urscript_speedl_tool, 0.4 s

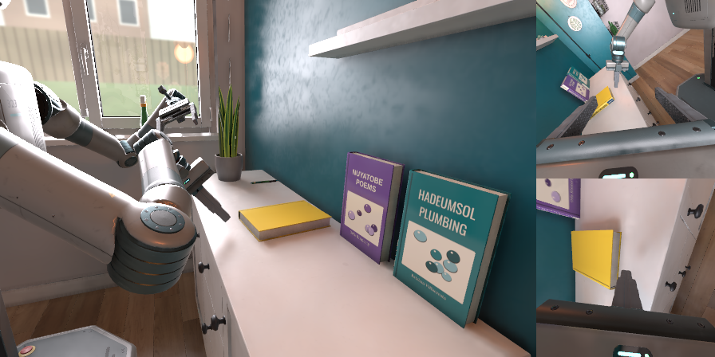R -116 314 717, 60 77 23, -72 64 -28, 0. L -334 109 1046, 29 41 -87, -90 41 -11, 128. Camera 361, 0 27 96, 100 -2 0

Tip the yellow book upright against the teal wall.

speedl(in_tool([0.012, -0.009, 0.042, 0.00, 0.00, 0.00]), a=5) # right
rq_move(254) # right
speedl(in_tool([0.000, 0.000, 0.000, 0.00, 0.00, 0.00]), a=5) # left
rq_move(0) # left
